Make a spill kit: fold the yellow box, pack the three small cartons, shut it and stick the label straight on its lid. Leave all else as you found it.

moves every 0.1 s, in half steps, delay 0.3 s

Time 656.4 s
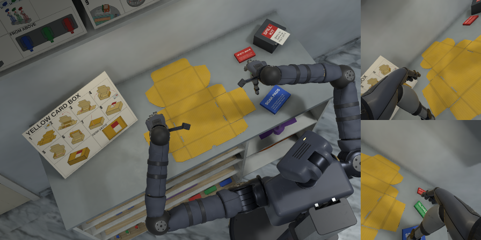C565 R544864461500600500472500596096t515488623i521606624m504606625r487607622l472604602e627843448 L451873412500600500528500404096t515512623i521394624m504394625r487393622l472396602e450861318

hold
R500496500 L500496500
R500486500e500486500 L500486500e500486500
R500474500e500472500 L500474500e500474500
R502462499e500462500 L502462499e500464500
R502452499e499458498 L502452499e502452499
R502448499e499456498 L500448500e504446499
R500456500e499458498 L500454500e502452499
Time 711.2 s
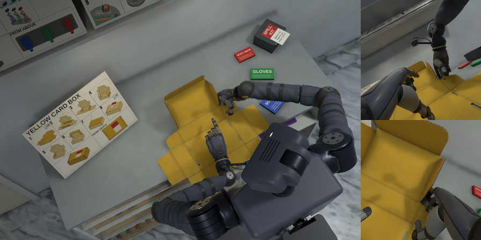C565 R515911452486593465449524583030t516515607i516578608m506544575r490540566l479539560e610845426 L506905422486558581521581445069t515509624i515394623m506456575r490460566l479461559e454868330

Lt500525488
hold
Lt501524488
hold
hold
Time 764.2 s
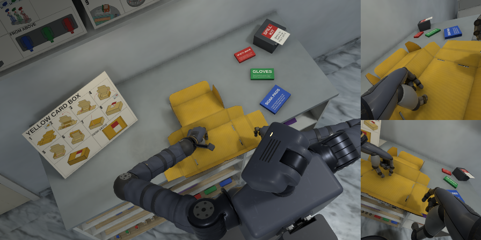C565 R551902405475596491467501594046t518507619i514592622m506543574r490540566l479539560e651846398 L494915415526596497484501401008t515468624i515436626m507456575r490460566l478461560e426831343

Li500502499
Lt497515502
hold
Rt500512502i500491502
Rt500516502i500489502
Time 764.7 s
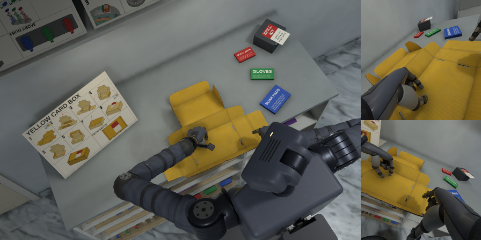C565 R551902405475596491467501594071t515488623i515605624m506543574r490540566l479539560e651846398 L494916415526596497484501401007t515469624i515438626m507456575r490460566l478461560e426831343

Ri500488501 Lt497516503
Ri500496499
Ri500497499
Rt500496499i500499500
Rt500503500i500488501m500500499r500500499l500500499 Lt496517502
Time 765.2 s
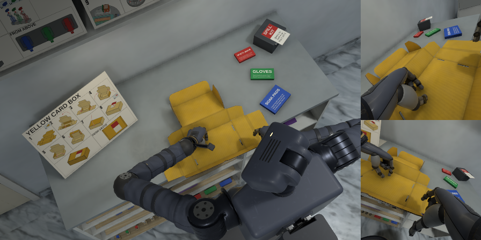C565 R551902405475596491467501594049t515504627i515593626m506543574r490540566l479539560e651846398 L494915414526596497484501401006t515468624i515439625m507456575r490460566l478461560e426830343

Rt500501499i500498500m501500500r500500499l499500500
Rt500505500i500493500m500500499l500500499
Rt500499500i500504500m500500501r500500501l500500501
Rt500499500
hold
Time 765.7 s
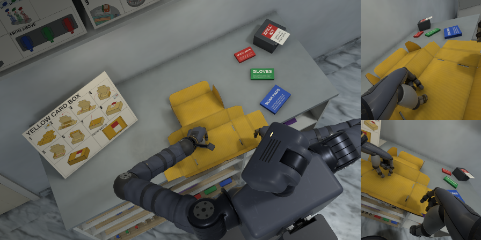C565 R551902405475596491467501594044t515505625i515586626m506543574r490540566l478539559e651846398 L494915414526596497484501401005t515468625i515439625m507456575r490460566l478461560e426830343

hold
Rm500500499 Lt496518501
R496508506500498500500
R495520515500496500500
R495528521500494500500
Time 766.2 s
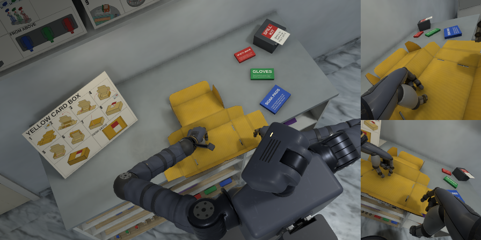C565 R551902405475596491467501594046t515505625i515589626m506543575r490540566l478539560e651846398 L494915414526596497484501401005t515468625i515439625m507456575r490460566l478461560e426830344

R493530522500494500500
R493530522500494500500 Lt496517503
R493530522500494500500 Li500499501
R488522530500494500500 Lt497516503
R477508547
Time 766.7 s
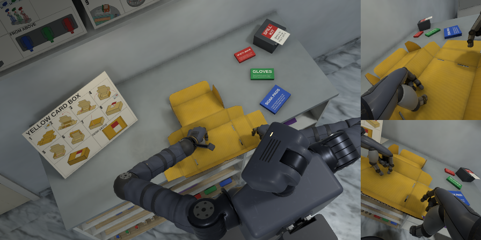C565 R550908409476596490463501593046t515505625i515589626m506543574r490540566l478539560e650847399 L494916414526596497484501401006t515468624i515439625m507456575r490460566l478461560e426830343

R464490557 Li500500499
R450476549
R439474532e450520532
R430478514e439530525
R430488490e434540512 Lt497516502
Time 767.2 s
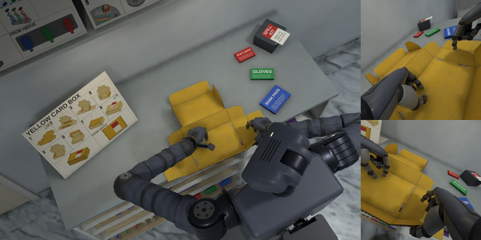C565 R544910420476596489460501591047t514504624i515589626m506543574r490540566l478539560e646848403 L494915414526596497484501401006t515468624i516438625m507456575r490460566l478461560e426830343

R435502469e438544500
R448512453e446542488
R462520444t503501500e462540478
R490510468e490516485
R525480516e526478507
